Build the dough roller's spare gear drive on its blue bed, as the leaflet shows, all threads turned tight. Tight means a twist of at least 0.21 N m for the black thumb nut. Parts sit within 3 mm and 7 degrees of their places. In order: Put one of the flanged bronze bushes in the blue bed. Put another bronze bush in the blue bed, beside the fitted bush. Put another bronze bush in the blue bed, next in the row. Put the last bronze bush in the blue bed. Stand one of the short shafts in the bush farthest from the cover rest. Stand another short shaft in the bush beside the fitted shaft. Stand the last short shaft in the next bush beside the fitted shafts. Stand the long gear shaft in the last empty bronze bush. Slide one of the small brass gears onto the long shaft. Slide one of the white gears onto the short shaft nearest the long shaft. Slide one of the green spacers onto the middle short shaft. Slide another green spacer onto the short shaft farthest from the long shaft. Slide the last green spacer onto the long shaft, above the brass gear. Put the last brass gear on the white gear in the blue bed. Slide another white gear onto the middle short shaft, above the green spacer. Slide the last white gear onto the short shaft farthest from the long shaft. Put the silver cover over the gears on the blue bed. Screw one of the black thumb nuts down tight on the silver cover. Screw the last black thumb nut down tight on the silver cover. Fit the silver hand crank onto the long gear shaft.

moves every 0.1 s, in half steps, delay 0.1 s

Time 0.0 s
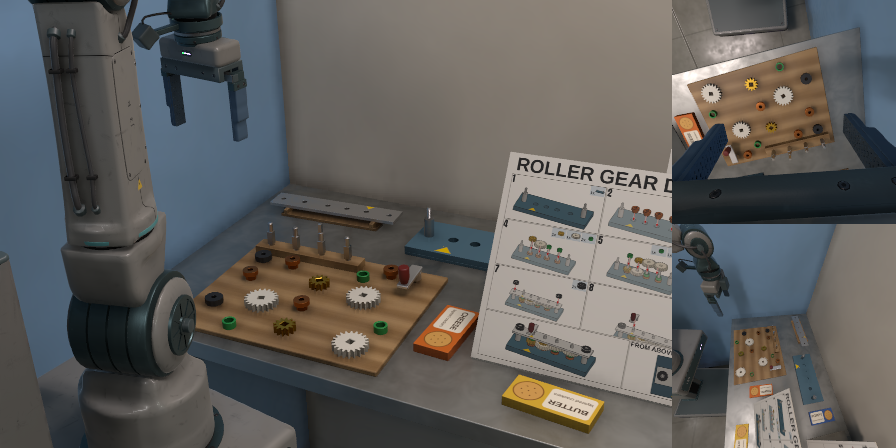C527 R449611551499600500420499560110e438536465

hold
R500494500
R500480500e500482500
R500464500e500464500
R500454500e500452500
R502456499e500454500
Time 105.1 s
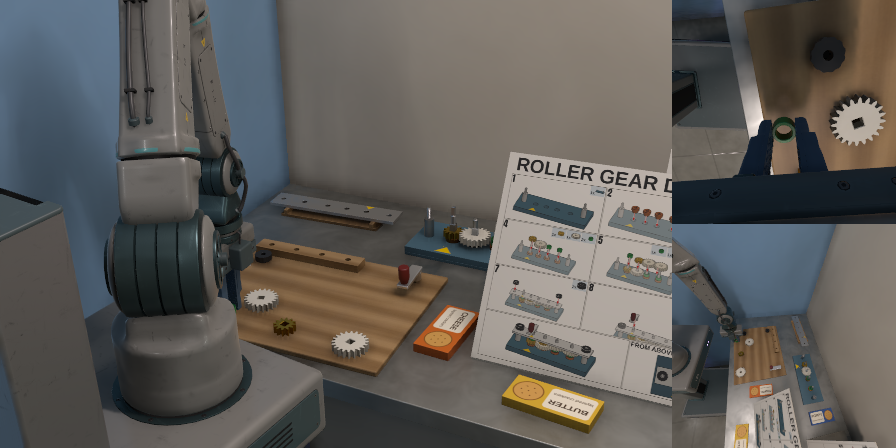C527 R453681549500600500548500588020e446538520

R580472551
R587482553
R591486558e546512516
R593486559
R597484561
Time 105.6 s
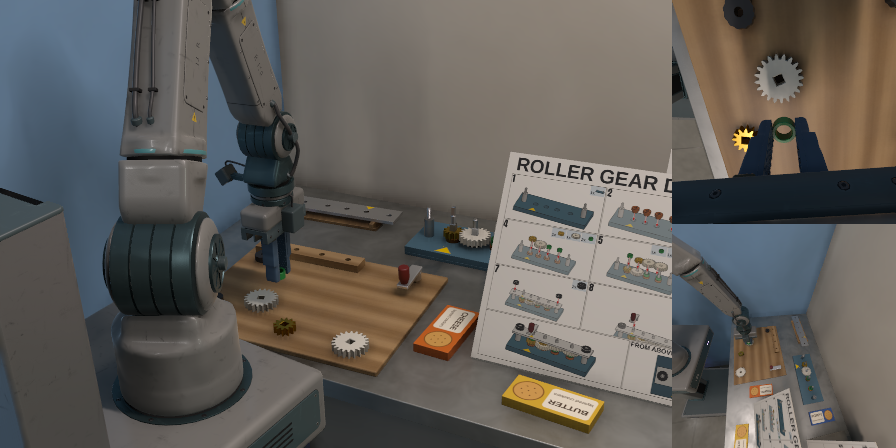C527 R474674562500600500548500588020e457540522

R597486561
R598486563
R597486564
R596484562
R596486562
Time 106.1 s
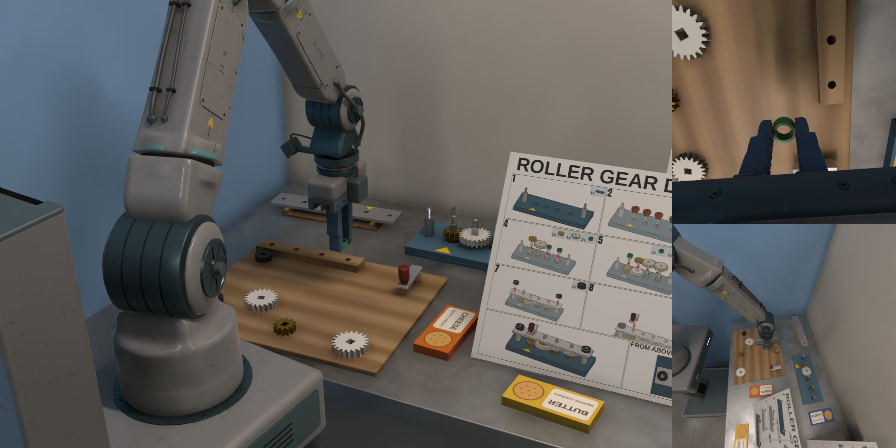C527 R498671578500600500548500588020e468548529

R597486561
R597486561
R597486561
R594486560
R591488558
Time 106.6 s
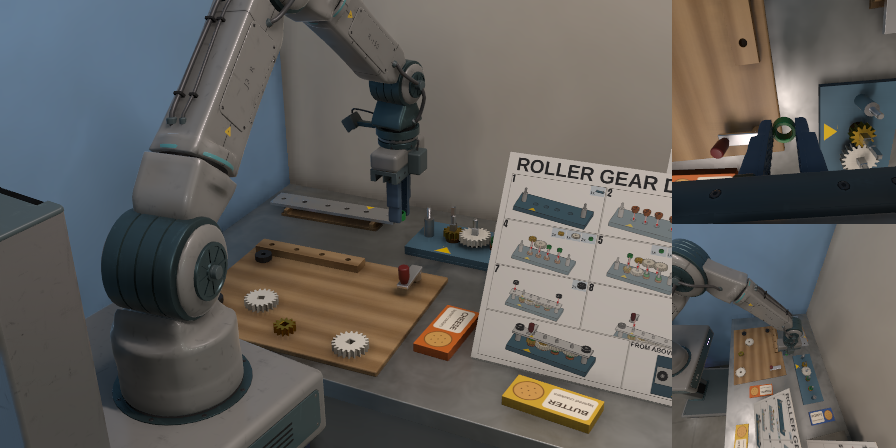C527 R523667594499600500548500588020e480560537

R585494555
R579500549
R558512537
R536518523
R515514511502500499500
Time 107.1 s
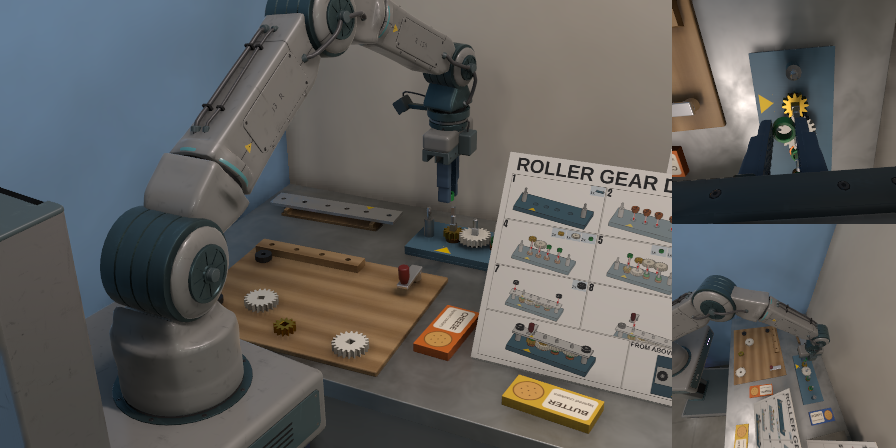C527 R541667605499600500548500588020e490575544

hold
hold
hold
R500504500
R500508500
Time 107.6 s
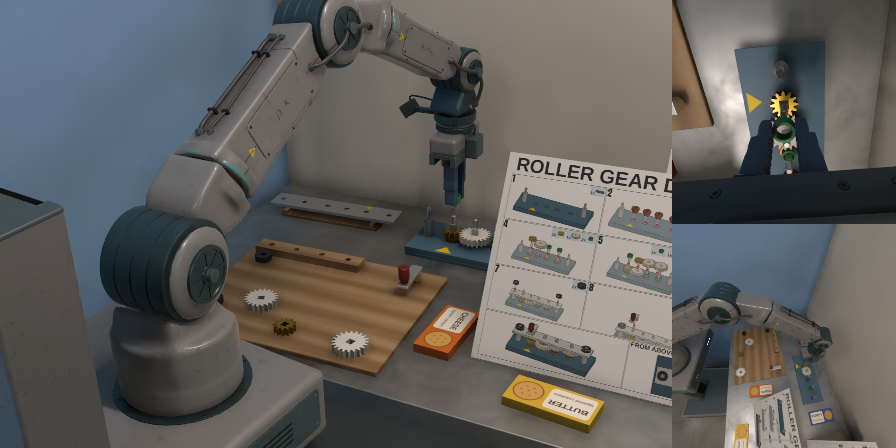C527 R543668607500600501548499588020e491576544

R498510501
R497508500
R497510500
R500512500
R500518500
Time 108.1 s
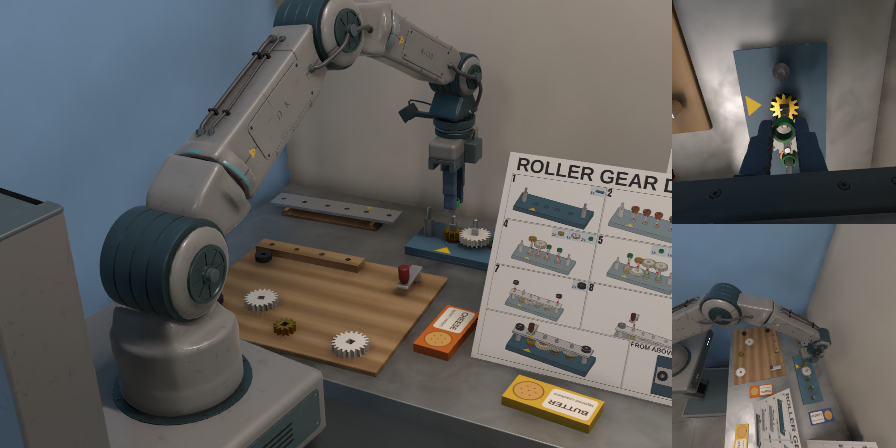C527 R542671607500600501548500588020e491577545

R500522500
R500526500
R500528500
R500528500
R500528500
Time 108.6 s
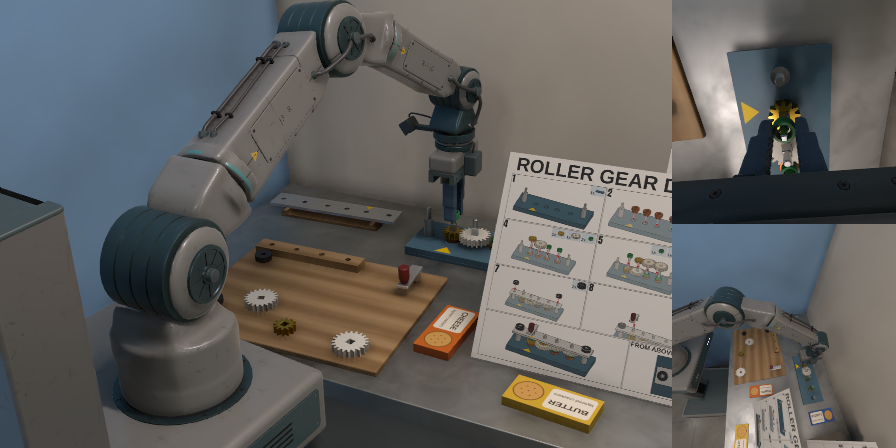C527 R542678607500600500548500588020e492580546

R500526500
R500524500
R500514500
hold
hold
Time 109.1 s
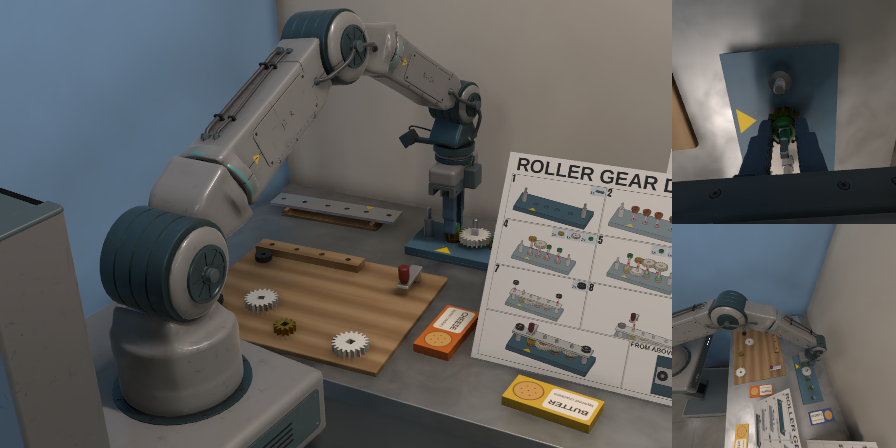C527 R542682607500600501548500588020e492583547

R500502500500500500510
R500502500500500500509
hold
hold
R500488500
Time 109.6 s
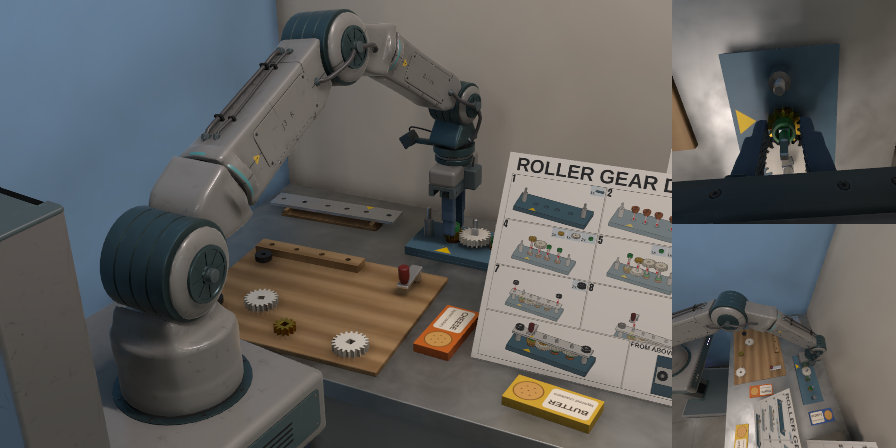C527 R542682607500600501548500588029e492583547

R500468500
R499442498
R495422493
R482424481500504500519
R457450460500508500500
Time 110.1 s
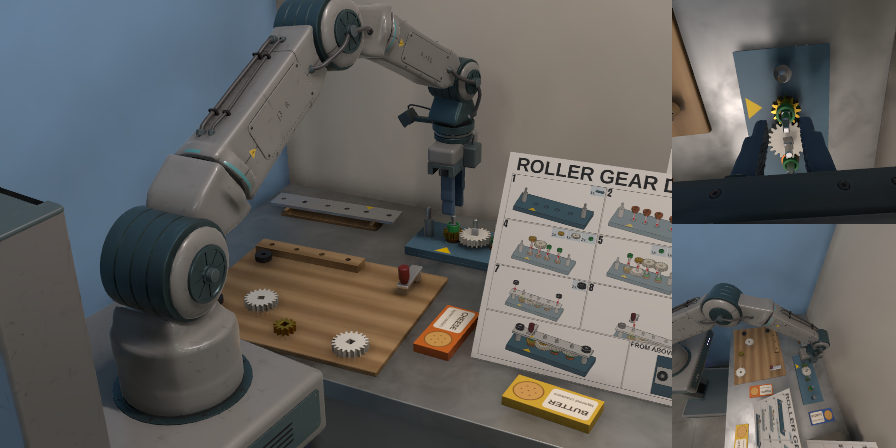C527 R541668605500600501549499587037e489574543

R438480444500512500500
R430498439500512500500
R428508436498514501500
R425514433498514501500
R422516428500514500500e463448465
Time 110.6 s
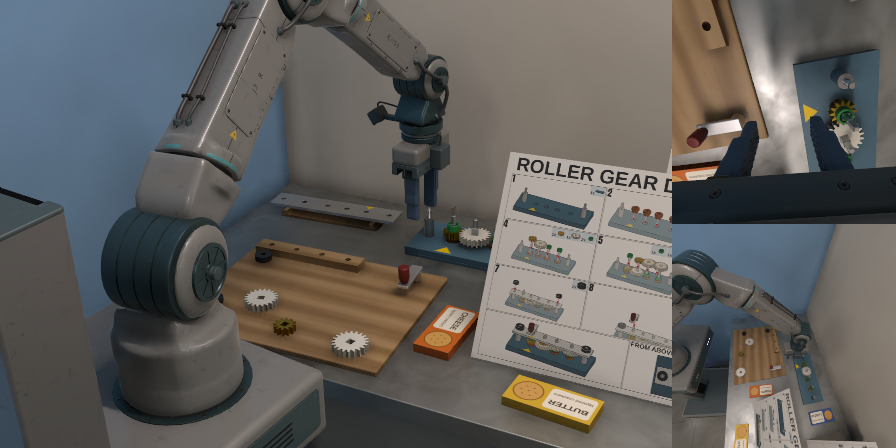C527 R524667590500600501558499581048e478557535

R419516428500514500500
R418516426498514501500
R417516429498514501500
R419518428500514500500
R419516425500516500500
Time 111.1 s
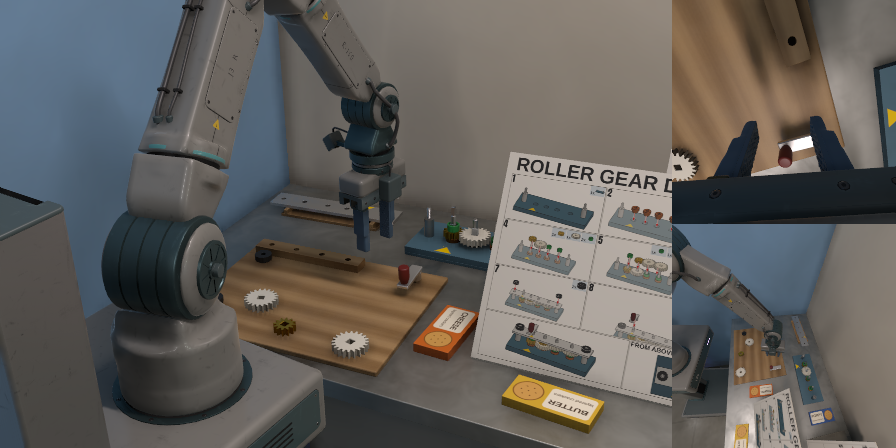C527 R503672571500600501568499573048e468546527

R418516426498516501500
R417516429498514501500
R420518429498514501500
R424516431500514500500
R430518437500512500500
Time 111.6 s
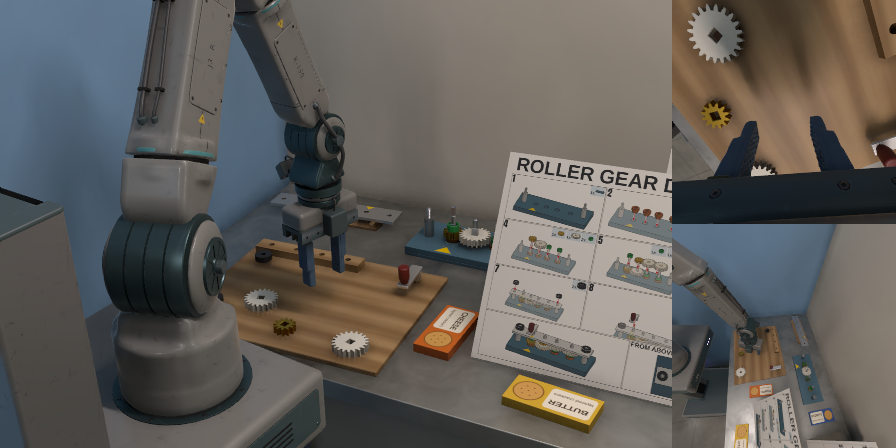C527 R483676553500600501577499564048e459539520

R434524441500512500500
R446528452498510501500
R462530468
R481524484501504502500
R494512495501502502500
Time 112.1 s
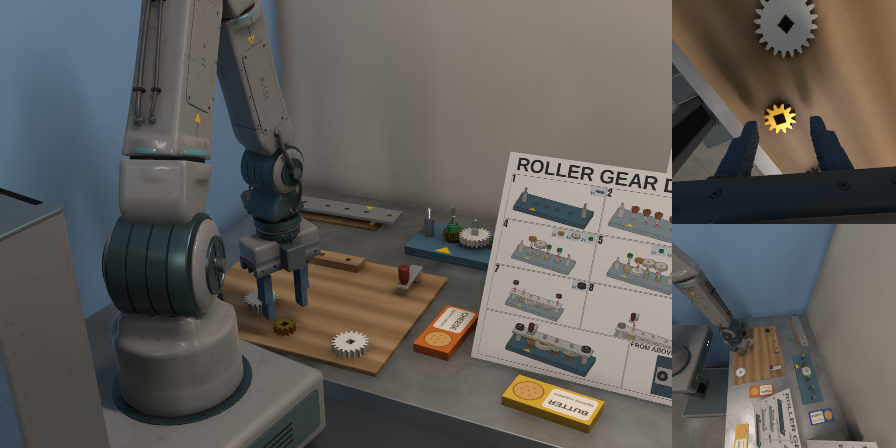C527 R471683543500600501582499558048e457540521

hold
hold
R500500500
R500502500
R499514498
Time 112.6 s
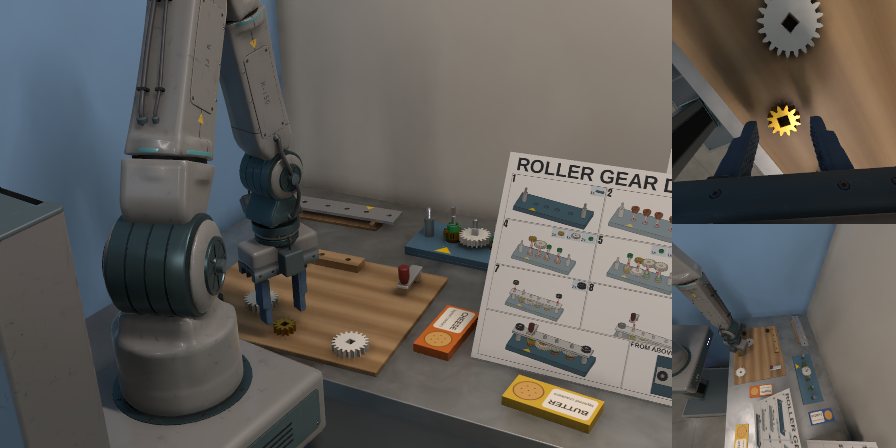C527 R471683542500600501582500558048e458540521

R499526498499500498500
R500530500
R500526500500500500500
R500514500
hold
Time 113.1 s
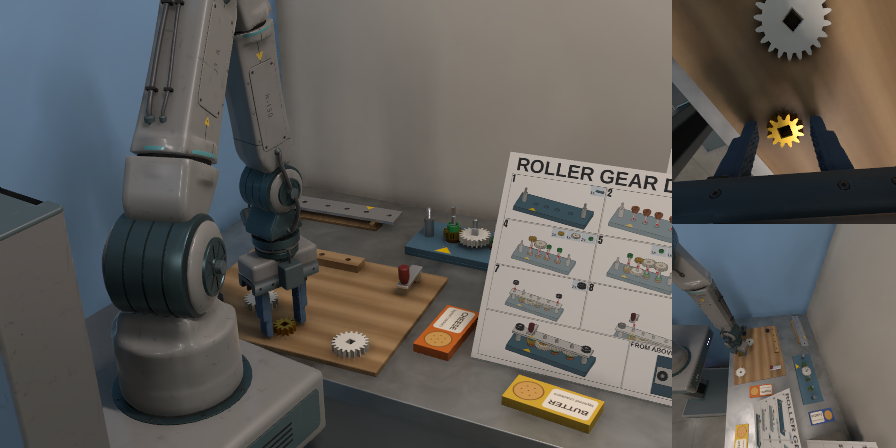C527 R471689542500600500582500558048e462544527

hold
R500500500500500500473
hold
hold
hold
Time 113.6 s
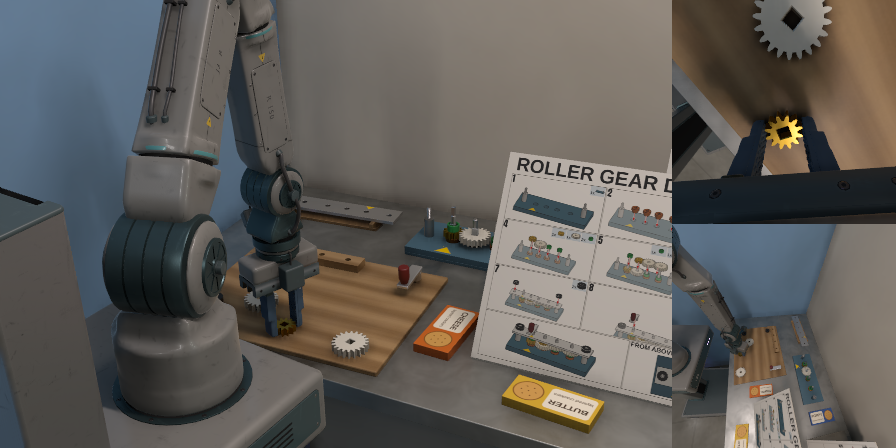C527 R471689542500600500582500558033e462544527

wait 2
R500478500
R504458502
R520442515500498500500
R542444531500494500500
R562456546500492500500
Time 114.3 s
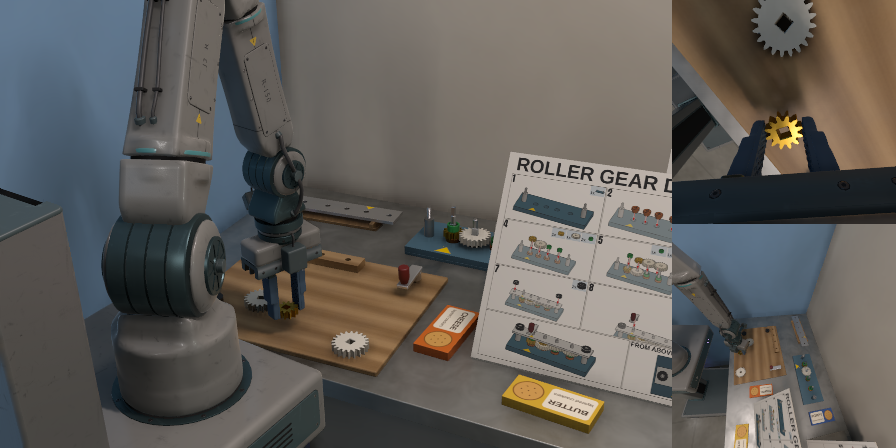C527 R475679545500600501581500559033e457539519

R573470551500492500500
R579480556500492500500
R583484561500490500500e538518519
R587484563500490500500
R590484564500488500500
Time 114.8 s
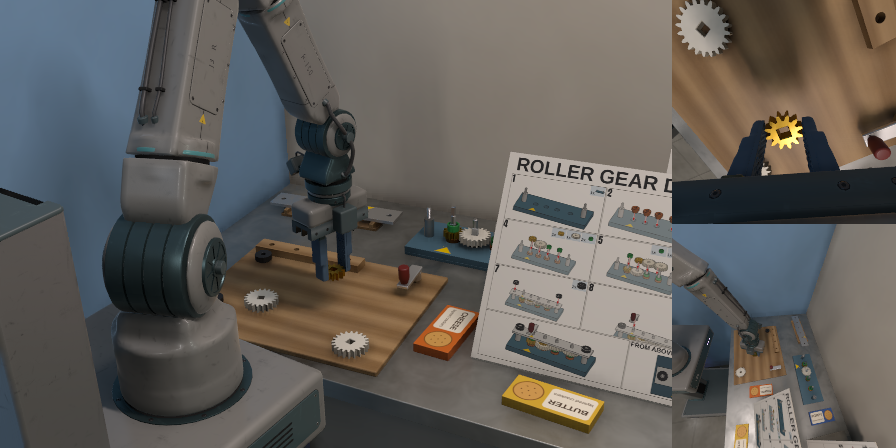C527 R495673560499600500576500565033e464542522

R590484564502488499500
R591484566502490499500
R591484566502490499500
R591484566500488500500
R591486566500488500500
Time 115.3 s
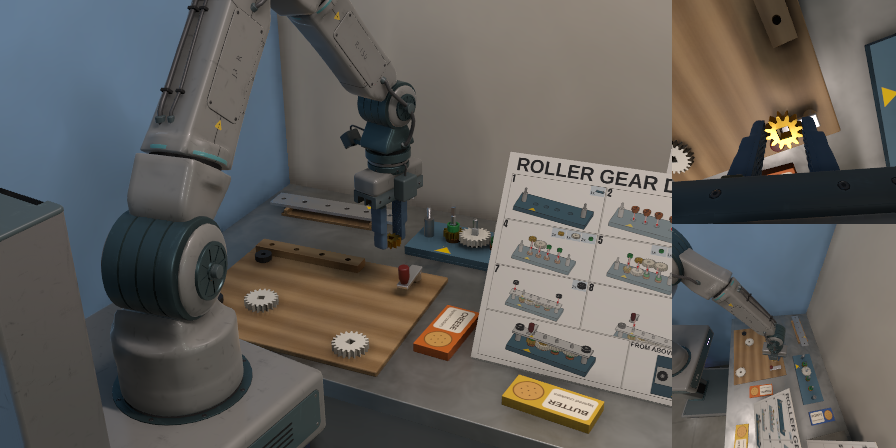C527 R518669577499600500569500573033e475550530

R591486566502490499500
R589486567502490499500
R588484565502490499500
R583488561500490500500
R578494558502490499500
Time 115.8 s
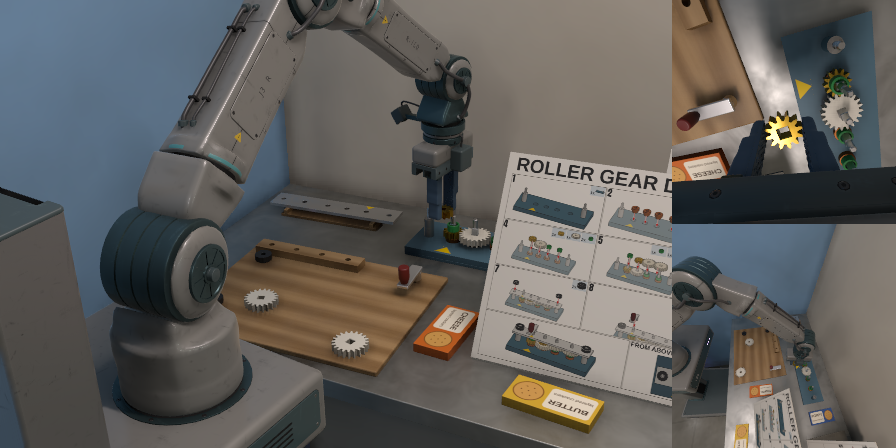C527 R540665593499600500562500579033e487564538

R568510550502490499500
R556526541502492499500
R535538524
R513540511
R500524500
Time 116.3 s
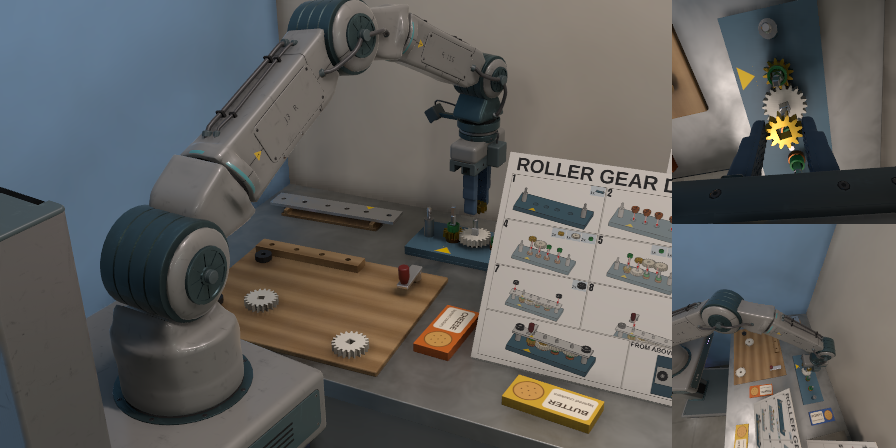C527 R552672602500600501557499582033e495579543

hold
R500500500
hold
R500500500
R500500500
R498504501
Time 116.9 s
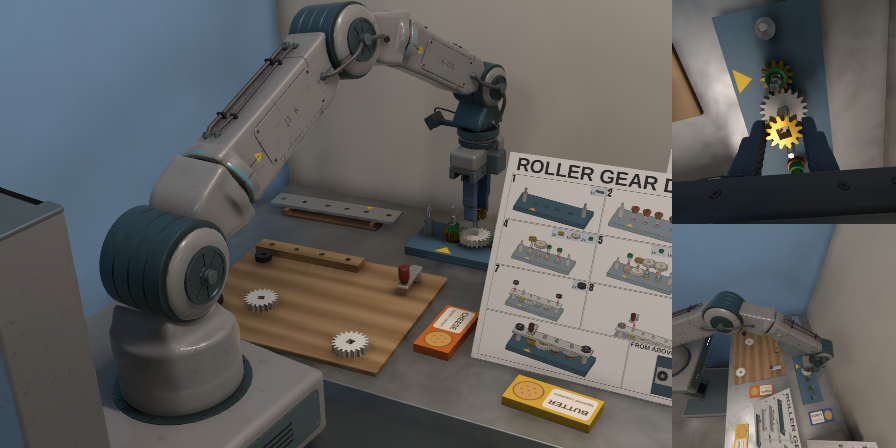C527 R552673602500600501557499582033e496580543

R500510503
R498512501
R500514500
R500520500
R500524500
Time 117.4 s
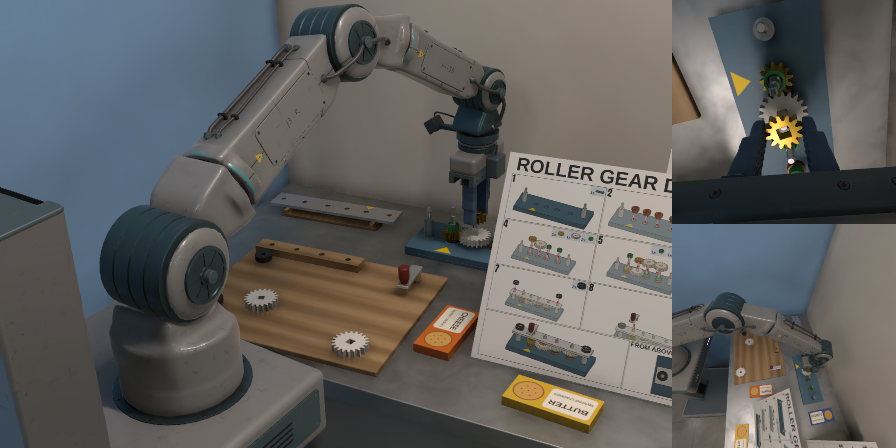C527 R551676602500600501557499582033e496582544

R500522500
R499518498
R500518500
R500516500
hold
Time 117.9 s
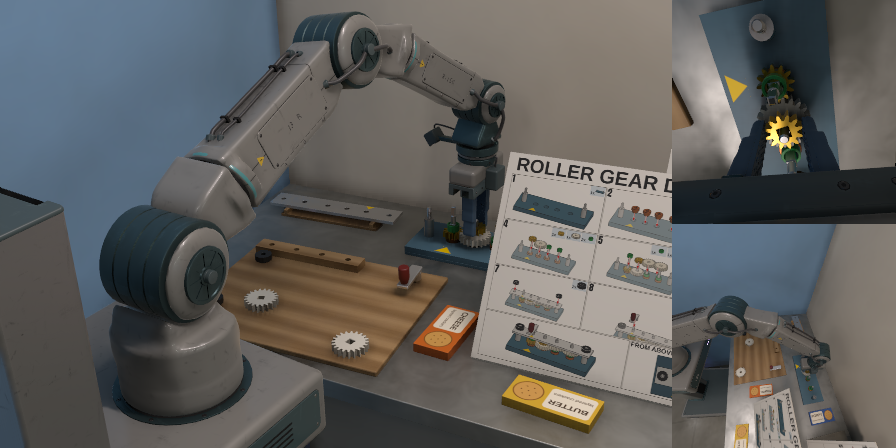C527 R551681602500600501557499582033e497584545

hold
R500504500500500500510
R500504500500500500509
hold
hold
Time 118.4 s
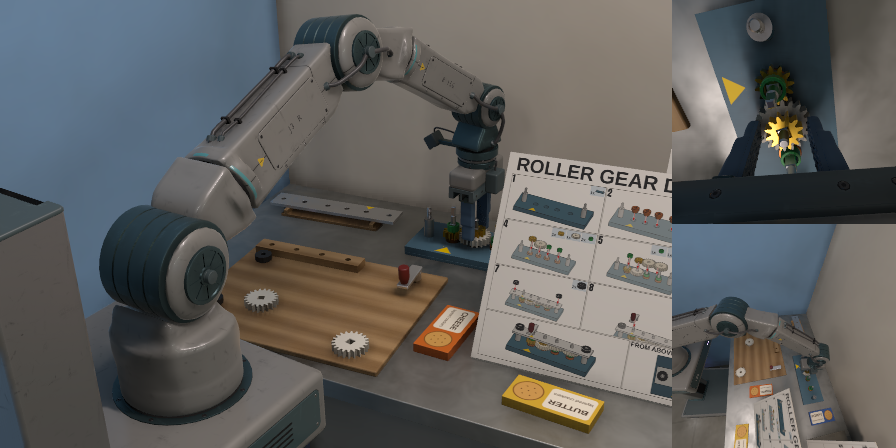C527 R551682602500600501557499582042e497584545

R499496498
R500478500
R500454500
R500426500
R495414493500500500527
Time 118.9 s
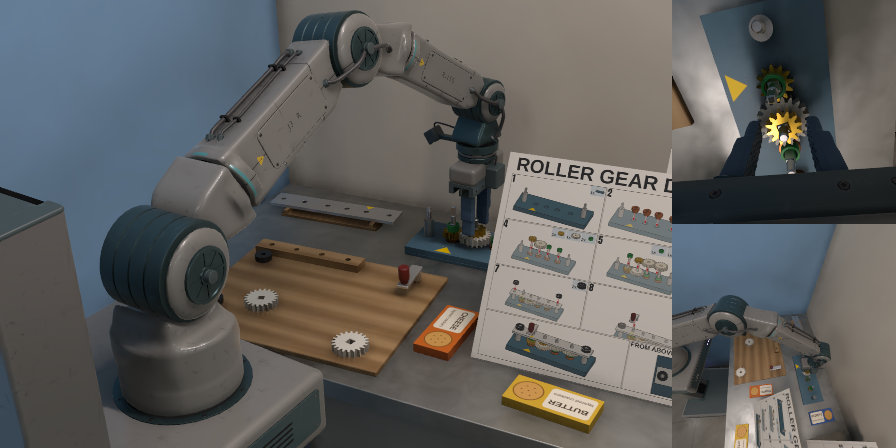C527 R551676602500600501557499582042e495580543

R479430471500504500500
R459460446498506501500
R446486428498508501500
R442500426500508500500
R440508420500508500500
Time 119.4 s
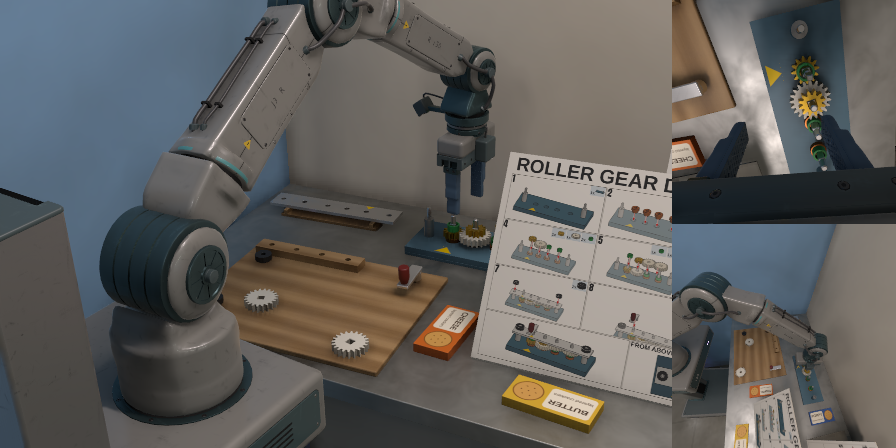C527 R543664591500600501561499579069e487562535

R436512418498508501500
R434514414498510501500
R434516414498510501500
R435514412498510501500
R435514412498510501500
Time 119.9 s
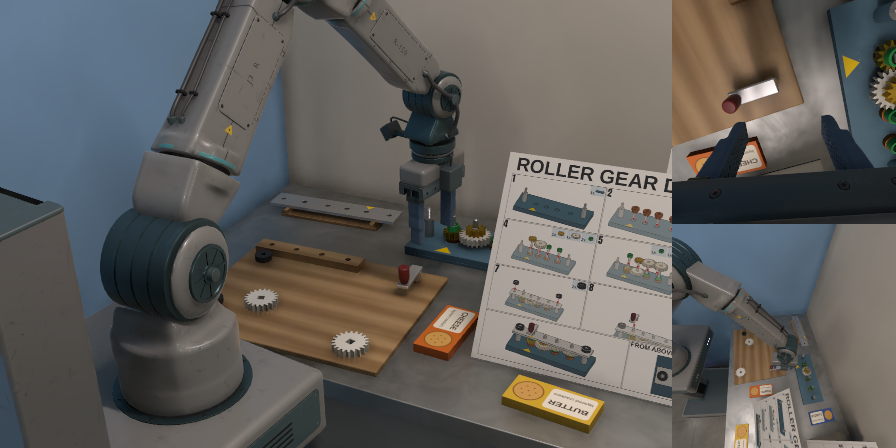C527 R527668570500600501567499574069e478548526

R435514412500510500500
R433516413500508500500e477464457
R433514413498508501500e480468458
R434514414498510501500e481472462
R438516419497510500500e481476467
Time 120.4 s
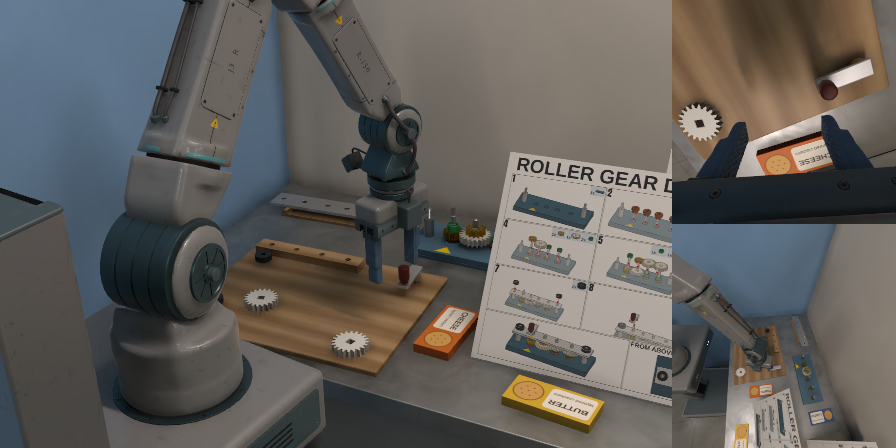C527 R510672547500600501573499568069e472539515

R441518424497508500500e486482473
R447526429498508501500e497492482
R454534439500506500500
R469540460500504500500
R487536482
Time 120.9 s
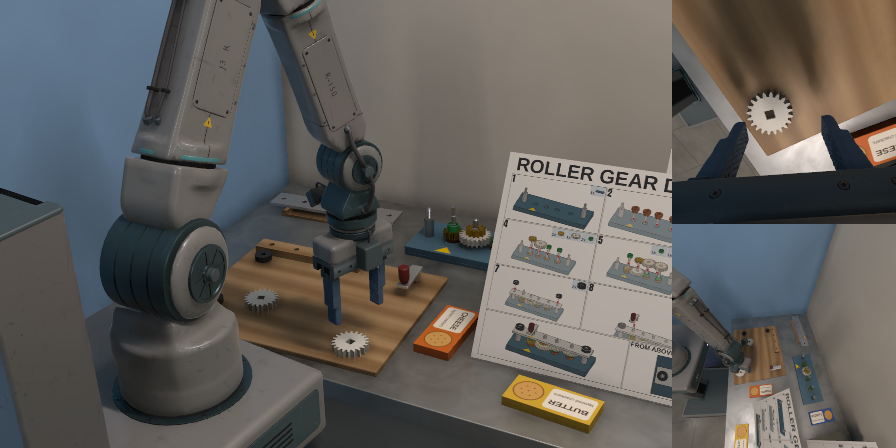C527 R497678530501600500577499563069e472538512

R498524497
hold
hold
hold
hold
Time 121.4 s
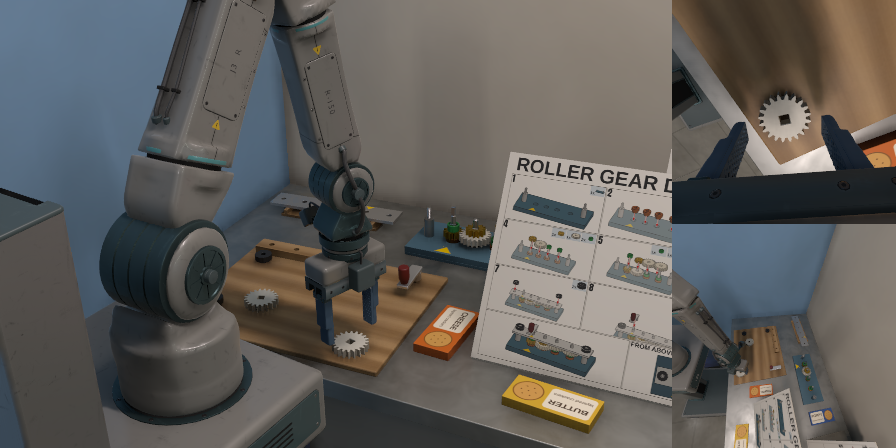C527 R496682529501600500578500563069e475540513

R503514500
R503528500501500502500
R501534502
R500530500
hold
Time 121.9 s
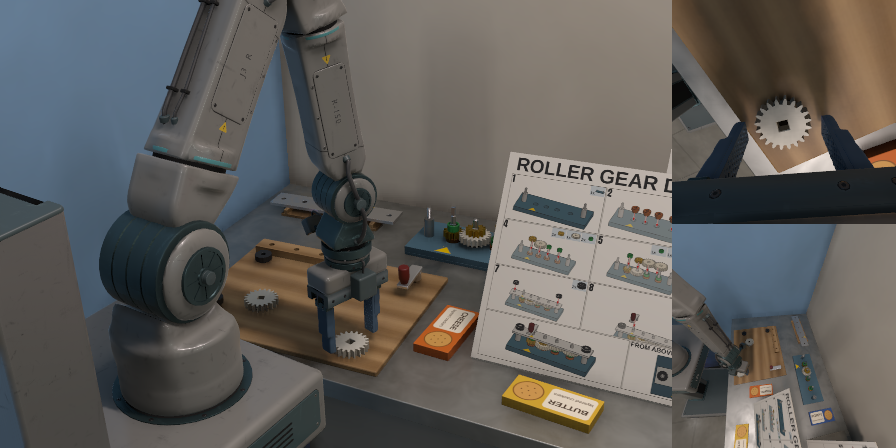C527 R496687529500600500578500563069e481544516

R500506500
hold
R500500500500500500473
hold
hold
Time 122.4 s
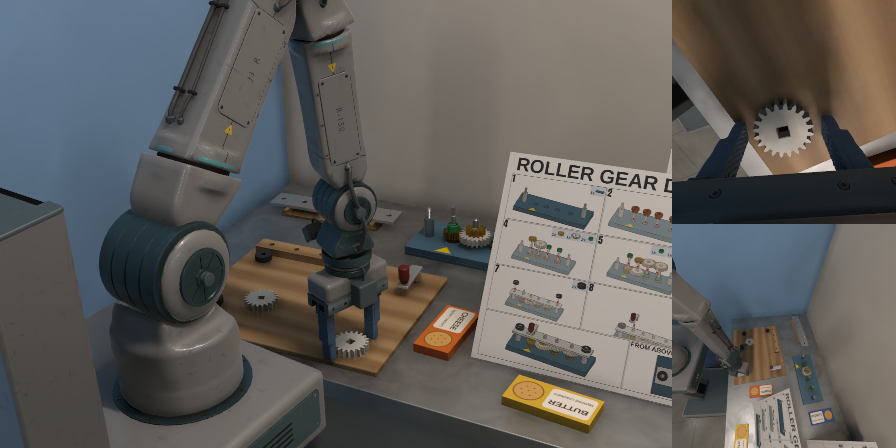C527 R496689529500600500578500563054e482544517

hold
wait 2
R500478500
R501454502
R510430510
R523426523500498500500
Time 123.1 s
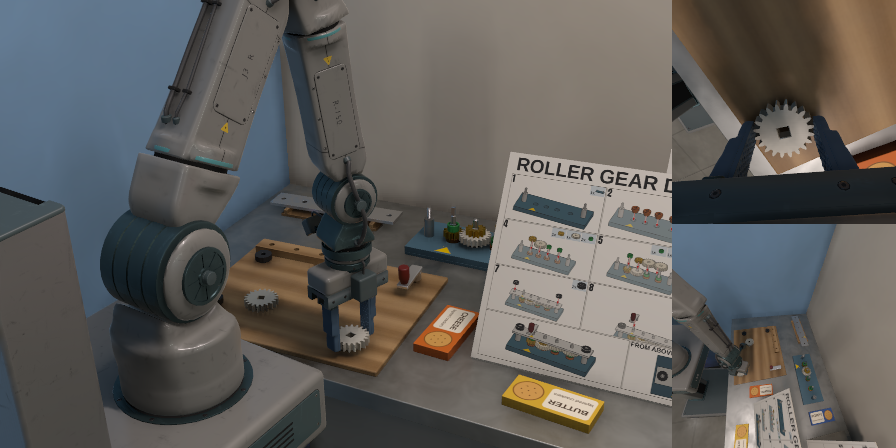C527 R496683529500600501578500563053e475539512

R544440545500494500500
R558464562498492501500
R568482572498490501500
R573488575500490500500
R576490579502490499500
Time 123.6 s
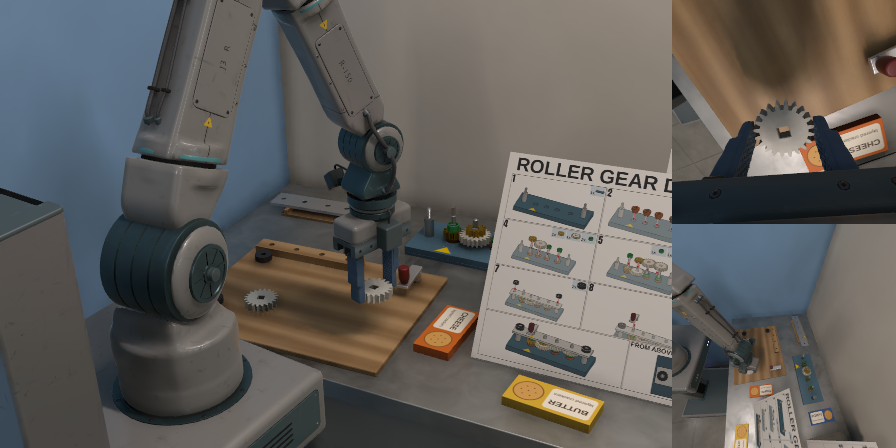C527 R509672543499600500574501568053e473540515

R579492584502490499500
R581492587500490500500
R583492586500490500500
R583492586502490499500
R583492586502490499500
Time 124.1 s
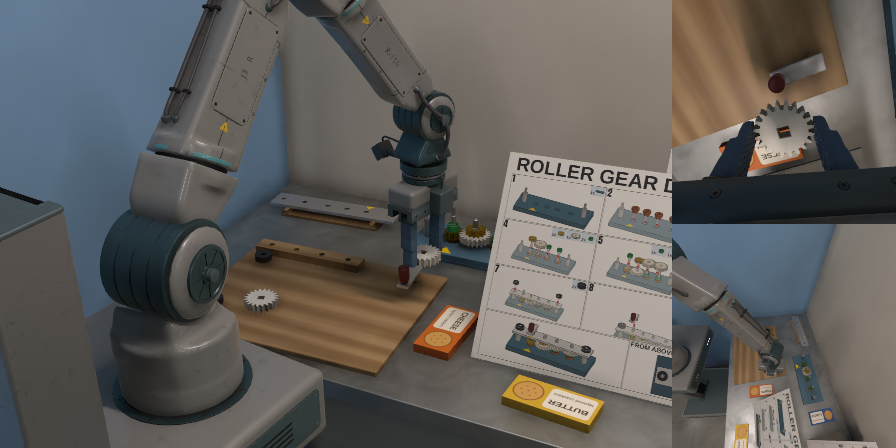C527 R529669564499600500567501574053e482551526

R582492584502490499500
R582492584502488499500
R578492582502490499500
R573494578502490499500
R569504573502492499500
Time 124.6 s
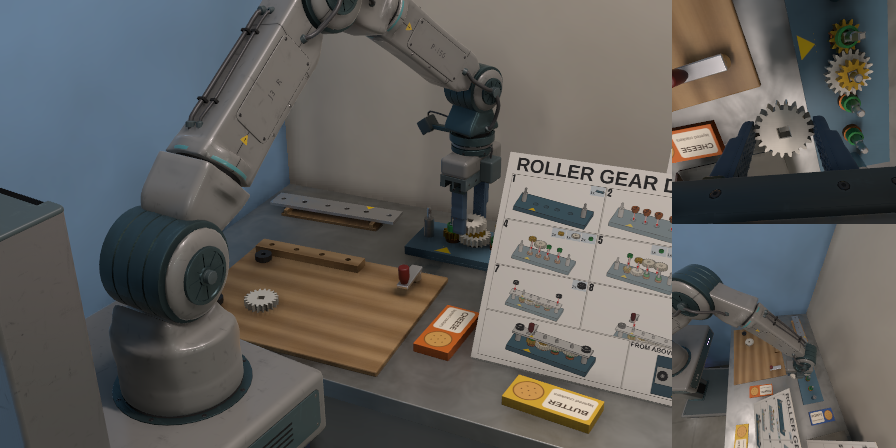C527 R550667585499600500561500580053e494567536

R562514566502492499500
R542528546
R521532522502496499500
R506522505
R500508500
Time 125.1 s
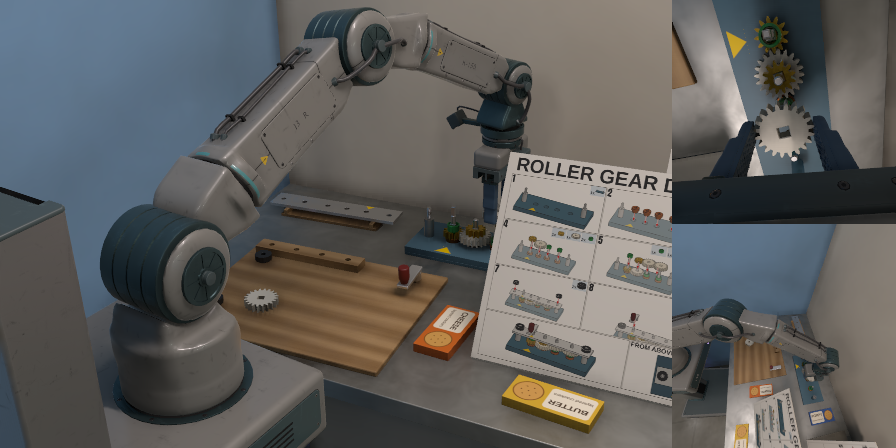C527 R561672597499600501556500583053e501582541

hold
hold
hold
R500502500500502500500
R501506502498504501500
